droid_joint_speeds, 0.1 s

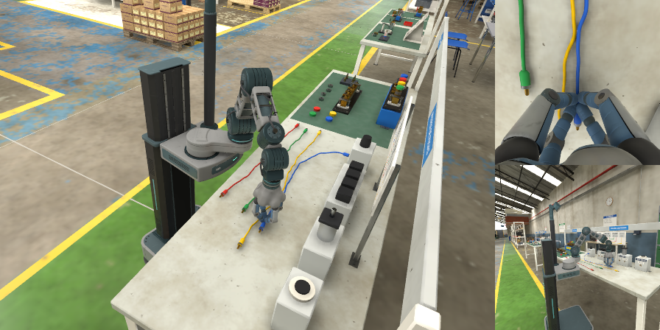R joints -38 73 24 104 -1 52 -7, 510 -117 33, 1 0 -100, 88 -47 1, 1, tips 0 -11 157, 12 0 159, 0 10 151, -10 0 158. Torso joints 584. Base. Camera 919 -820 866, -47 65 -60, 77 64 8

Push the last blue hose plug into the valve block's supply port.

[-0.01, 0.01, -0.01, 0.01, 0.00, 0.00, 0.00, 1.00, 0.000, 0.000, 0.000, 0.000, 0.000, 0.000, 0.000, 0.000, 0.000, 0.000, 0.000, 0.000, 0.001, 0.000, 0.000, 0.00]
